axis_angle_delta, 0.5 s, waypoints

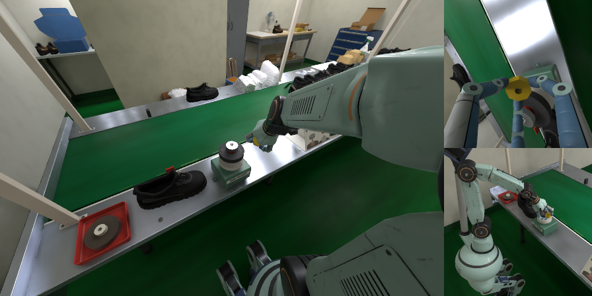R 369 -181 213, 49 -22 -84, -40 80 -44, 36, tips 0 -26 146, 24 14 146, -22 13 146. Base. Camera 51 170 618, 62 -35 -70, -50 -87 0

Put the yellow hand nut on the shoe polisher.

position: 2.8 7.6 3.6; rotation: -0.07 0.33 0.94 16.4; gripper: 2.1; thumb: 0.0 1.4 -0.5; index: -1.9 -1.1 -0.9; middle: 1.7 -1.0 -0.9
base: 0.0 0.0 0.0
